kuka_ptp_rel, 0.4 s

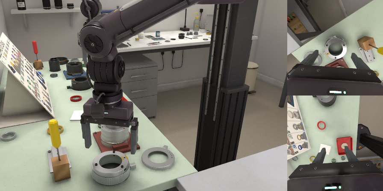R joints 87 49 -114 115 -67 -13 63, 386 -198 182, 1 0 -100, -100 1 -1, 62. L joints 69 45 -102 85 -62 -13 3, 463 243 92, 0 0 -100, 81 -58 0, 110. Torso joints 916. Base. Camera 611 774 471, -38 -84 -40, -91 41 1

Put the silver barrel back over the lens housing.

L: PTP_REL {A1 -0.66, A2 -0.52, A3 -0.28, A4 -1.14, A5 0.91, A6 0.01, A7 -0.62}
